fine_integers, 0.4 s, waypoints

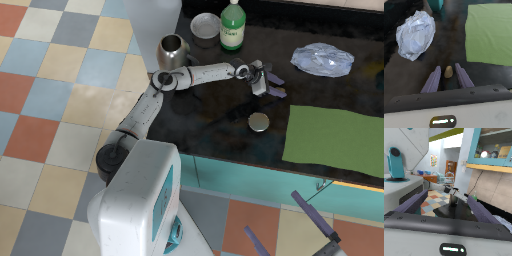R 307 -111 460, -2 100 -7, 100 2 -1, 128. L 742 277 22, 62 -36 -70, -50 -87 0, 47. Camera 128 -137 1279, 16 35 -92, 83 -55 -6
30674,-11072,45981,-12540,-12587,-11527,12800,74200,27697,2207,26289,-7005,11148,4725

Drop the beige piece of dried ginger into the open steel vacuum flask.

30668,-11070,45985,-12537,-12587,-11527,12800,74200,27688,2213,26299,-6999,11159,3925
